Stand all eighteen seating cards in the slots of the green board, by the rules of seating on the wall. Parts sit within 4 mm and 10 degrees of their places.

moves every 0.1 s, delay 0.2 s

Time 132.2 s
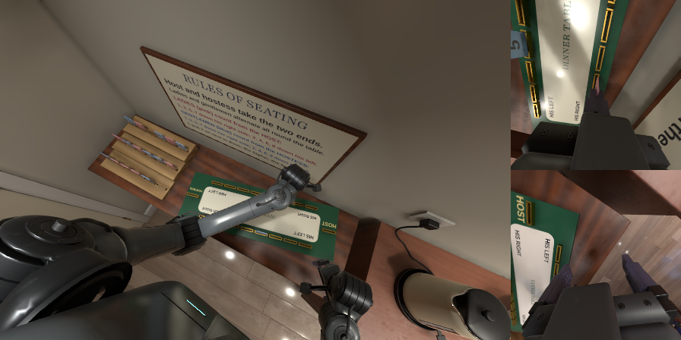C568 R553690228500600500524500403094e530646142 L528701300499600500526500597002e450651259

hold
hold
L500500500
L500502500
L500504500
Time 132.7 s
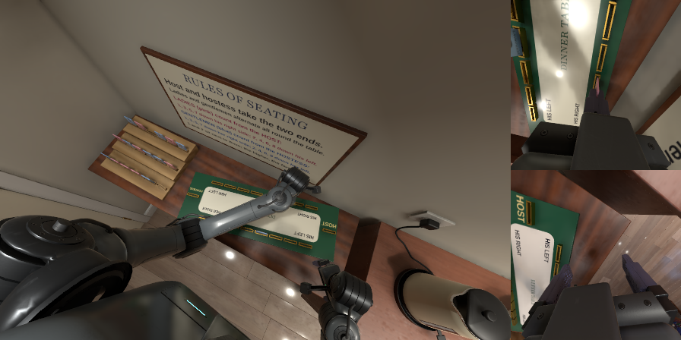C568 R553690228500600500523500403094e530646142 L528703300500600500526500597002e450651259

L500505500
L501505500
L501505500
L500505500
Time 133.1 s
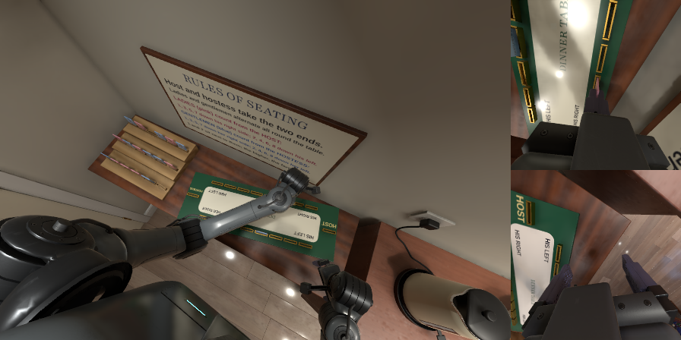C568 R553690228500600500523500403094e530646142 L528705300500600500526500597002e450651258

L499505500
L500505500
L500505501
L500504501
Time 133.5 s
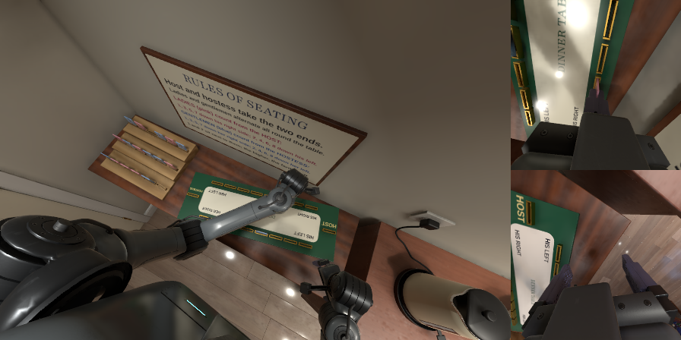C568 R553690228500600500523500403094e530646142 L528707300500600500526500597002e451651258

L500503500
L500502500500500499518
hold
hold
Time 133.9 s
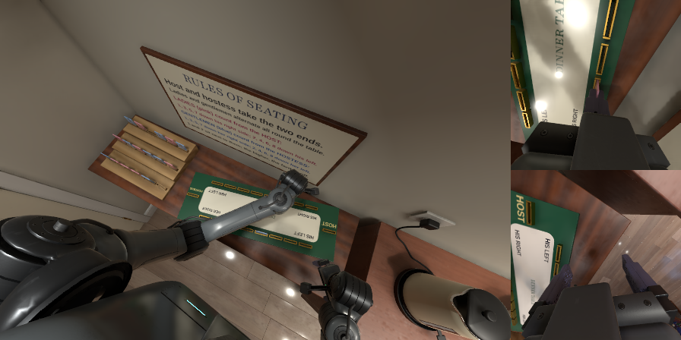C568 R553690228500600500524500403094e530646142 L528708300500600500526500597002e451651257

hold
hold
hold
hold
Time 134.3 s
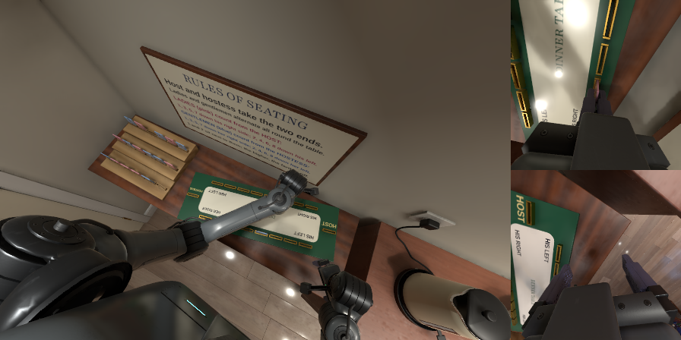C568 R553690228500600500523500403094e530646142 L528708300500600500526500597020e451651257

hold
hold
hold
hold
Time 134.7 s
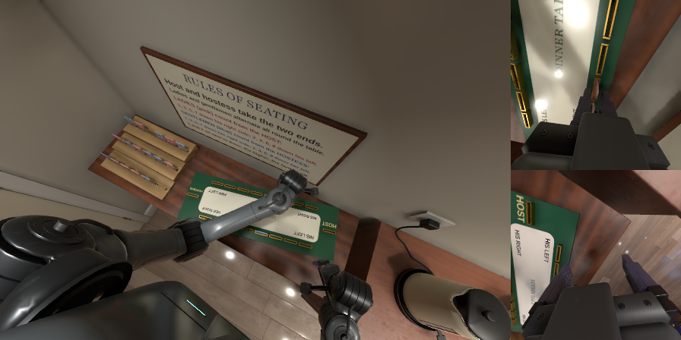C568 R553690228500600500523500403094e530646142 L528708300501600500526500597020e451651257

L500491500
L499481500
L494471503
L487467507
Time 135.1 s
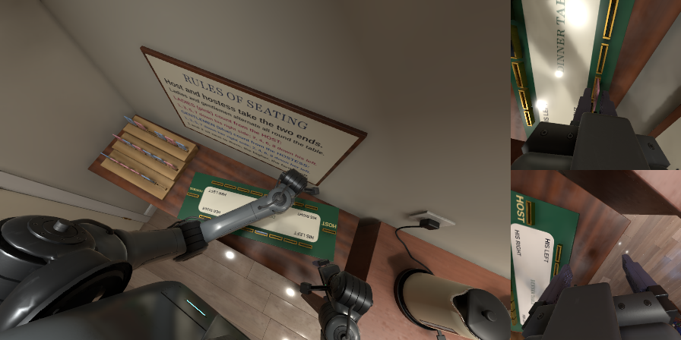C568 R553690228500600500524500403094e530646142 L528704300501600500526500597020e450651258

L474471514500501501500
L461478520500503501500
L453485523500503500500
L451491524500502500500e473504493
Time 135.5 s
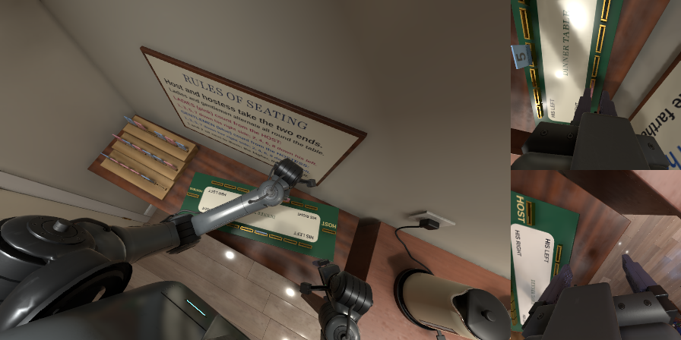C568 R553690228500600500523500403094e530646142 L517692306500600500528500596020e441652262

L451495525500503501500
L452497525500503501500
L452498526500503500500
L451498525500503500500
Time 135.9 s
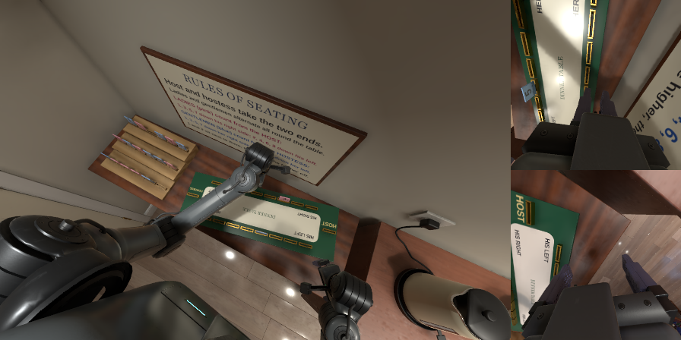C568 R553690228500600500523500403094e530646142 L496689317500600500532500595020e430653259

L451499525500502501500
L451499525500502501500
L451499525500503500500
L451499525500503500500
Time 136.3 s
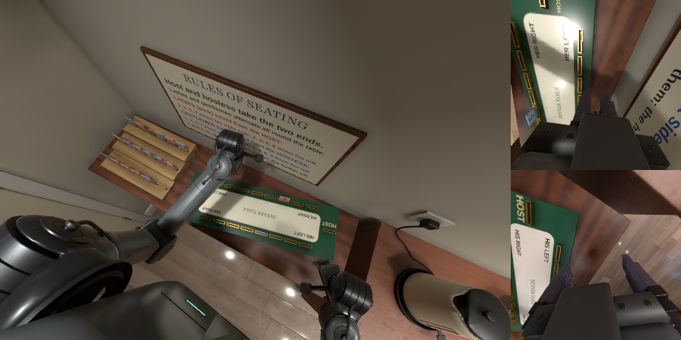C568 R553690228500600500523500403094e530646142 L474688328500600500535500594020e425654256

L451499525500503501500
L451498526500503501500
L452498525
L452498525501502500500
